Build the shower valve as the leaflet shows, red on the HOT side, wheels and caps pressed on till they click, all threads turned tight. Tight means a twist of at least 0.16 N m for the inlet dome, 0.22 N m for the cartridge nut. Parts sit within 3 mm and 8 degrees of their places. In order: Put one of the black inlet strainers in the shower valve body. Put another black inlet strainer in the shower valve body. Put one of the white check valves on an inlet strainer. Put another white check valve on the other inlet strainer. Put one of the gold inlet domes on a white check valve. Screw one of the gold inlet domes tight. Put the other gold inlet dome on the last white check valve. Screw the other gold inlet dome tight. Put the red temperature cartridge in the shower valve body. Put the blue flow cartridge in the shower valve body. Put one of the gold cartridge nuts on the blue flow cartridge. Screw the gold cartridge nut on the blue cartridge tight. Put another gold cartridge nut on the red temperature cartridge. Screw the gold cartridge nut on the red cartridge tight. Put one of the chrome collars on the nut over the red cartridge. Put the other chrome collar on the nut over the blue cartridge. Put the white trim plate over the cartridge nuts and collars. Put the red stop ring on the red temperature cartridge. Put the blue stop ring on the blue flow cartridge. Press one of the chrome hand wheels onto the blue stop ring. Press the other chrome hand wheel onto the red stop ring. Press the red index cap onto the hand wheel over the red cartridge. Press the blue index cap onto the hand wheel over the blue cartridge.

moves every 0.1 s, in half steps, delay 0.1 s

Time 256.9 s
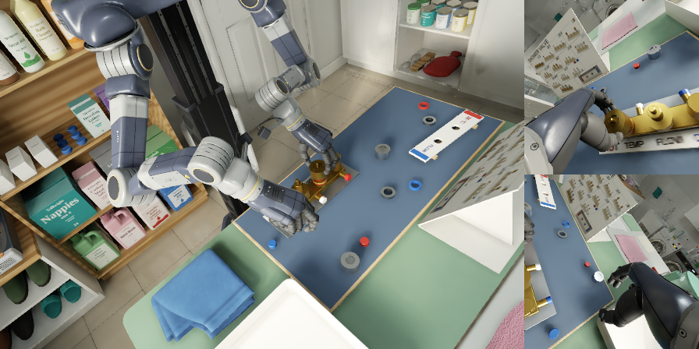C545 R485646353500600501597500476052t515513624i524580625m506580626r490540566l479539560e392626380 L503667412500600500416500554041t515482624i524425625m505426625r490457556l478458551e503646496

hold
hold
L499504503t505462487i497522494m501518494
L499510503
L499516503
L499520503
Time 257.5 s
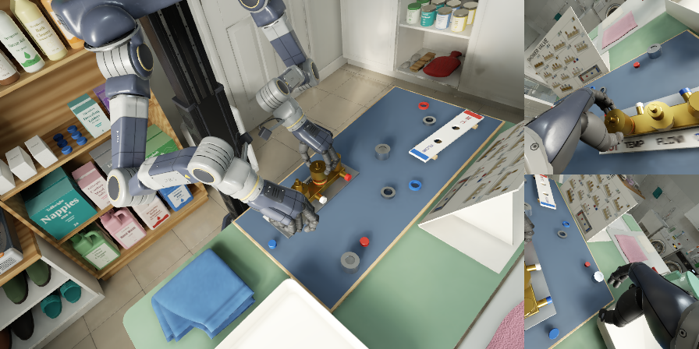C545 R485646353500600501597500476052t515513624i524580625m506580626r490540566l479539560e392626380 L504668412500600500416500554041t515482624i524425625m507426625r490457556l478458551e502646497

L498518501
L499514503500504500500
L499508503500530500500
L499502503500560500500e463510549
L498500501500574500500e482504548
